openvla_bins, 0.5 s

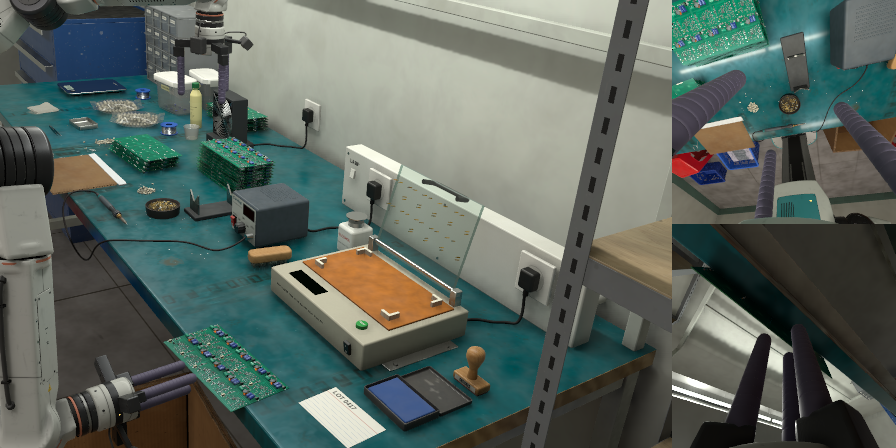R -252 256 1222, 79 -20 57, -7 91 41, 30. L -302 -314 1759, -7 91 41, 56 38 -74, 116. Camera 748, 7 -91 -41

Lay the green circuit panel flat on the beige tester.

148 125 139 128 126 127 58 128 128 128 128 128 128 255
